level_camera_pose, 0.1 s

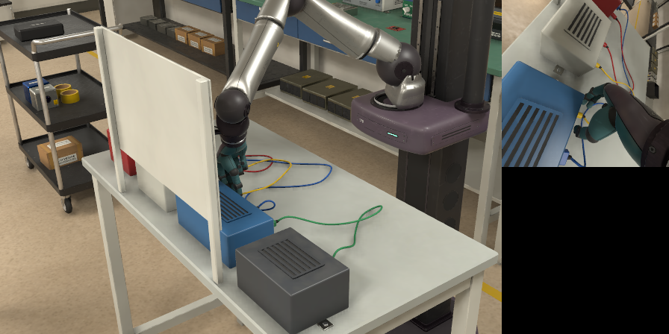R -75 765 1413, 22 94 -27, -35 33 88, 45, tips 15 16 125, 24 77 126, 6 77 125, -10 41 66, -21 39 60. Base. Camera 825, -2 45 89, 100 5 0
R481691603522594473465533588045t500500500i500500500m500500500r500500500l500500500 B500500500

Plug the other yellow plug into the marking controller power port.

R484683607507597475457525587045m500501500
